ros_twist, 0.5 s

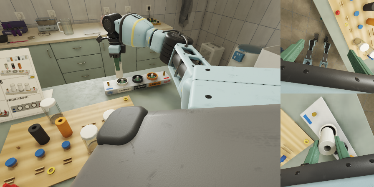R 463 -658 143, -1 0 -100, 29 -96 -1, 37. L 431 -34 318, 0 0 -100, 0 -100 0, 110. Base. Head -70 40. Camera 130 -80 501, 26 -72 -64, -94 -34 0

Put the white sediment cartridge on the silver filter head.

right_twist: {linear: {x: -0.015, y: -0.006, z: -0.013}, angular: {x: 0.00, y: 0.00, z: 0.00}}
right_gripper: {position: 0.029}
left_twist: {linear: {x: 0.000, y: 0.000, z: 0.000}, angular: {x: 0.00, y: 0.00, z: 0.00}}
left_gripper: {position: 0.110}
cmd_vel: {linear: {x: 0.000, y: 0.000}, angular: {z: 0.000}}
head: {pan: 0.00, tilt: 0.00}
